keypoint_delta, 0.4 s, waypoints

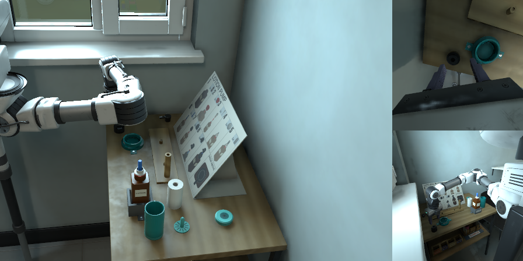R -223 943 1359, 12 99 9, 62 -1 -78, 57. Base. Camera 1034, 5 59 81, 100 -8 0

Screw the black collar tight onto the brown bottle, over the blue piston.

R497521513498499499498500500 B500500500
